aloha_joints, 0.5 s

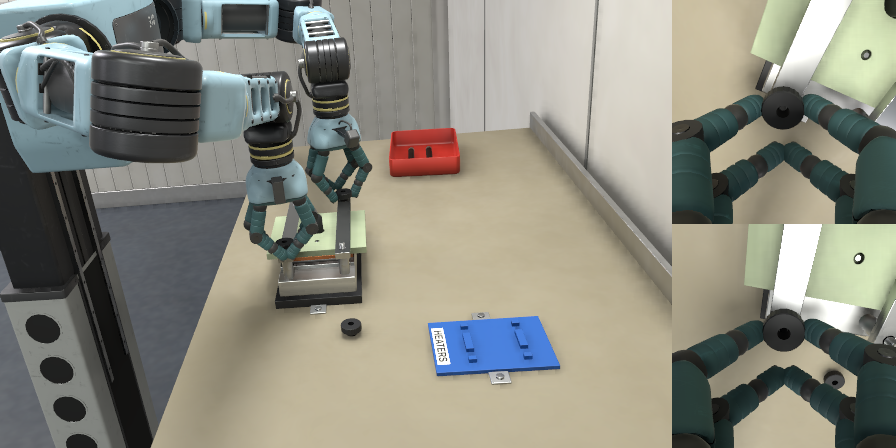R joints 95 53 -110 137 80 -77 73, 314 -148 98, 0 0 -100, 98 20 0, 22, tips 18 -19 130, 19 19 131, -19 6 127, -19 -6 127. L joints 81 33 -94 114 -100 85 -74, 385 63 97, 0 0 -100, -91 -41 0, 22, tips 19 18 131, 19 -20 131, -19 -6 126, -19 6 126. Torso joints 779. Base. Camera 459 -1001 530, -7 90 -42, 99 4 -9
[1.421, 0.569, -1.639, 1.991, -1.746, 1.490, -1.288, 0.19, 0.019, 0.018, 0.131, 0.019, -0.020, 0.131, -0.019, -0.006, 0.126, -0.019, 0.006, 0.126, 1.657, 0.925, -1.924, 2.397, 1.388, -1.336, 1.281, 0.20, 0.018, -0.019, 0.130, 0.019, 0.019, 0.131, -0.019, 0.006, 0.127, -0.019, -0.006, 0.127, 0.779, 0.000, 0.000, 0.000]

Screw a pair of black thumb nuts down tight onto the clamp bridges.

[1.478, 0.530, -1.682, 1.898, -1.704, 1.446, -2.702, 0.07, 0.020, 0.018, 0.131, 0.019, -0.020, 0.130, -0.019, -0.005, 0.126, -0.019, 0.005, 0.126, 1.576, 0.907, -1.856, 2.451, 1.351, -1.388, 2.731, 0.08, 0.018, -0.018, 0.130, 0.019, 0.020, 0.131, -0.019, 0.007, 0.127, -0.019, -0.006, 0.126, 0.777, 0.000, 0.000, 0.000]
